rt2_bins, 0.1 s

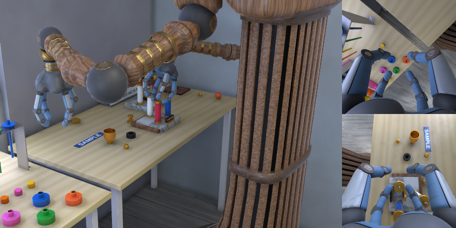R 521 -59 167, -8 59 -81, 78 -47 -42, 65, tips 0 -42 179, 42 0 179, 0 43 179, -43 0 179. L 446 560 268, 0 0 -100, 0 -100 0, 69, tips 0 45 179, 44 0 179, 0 -44 179, -44 0 179. Base. Camera -778 1442 874, 58 -72 -37, -77 -63 2

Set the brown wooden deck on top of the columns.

0 128 127 135 128 128 128 170 128 128 128 128 128 128 128 128 128 128 128 128 128 128 128 128 128 128 164 128 128 128 128 128 128 128 128 128 128 128 128 128 128 128
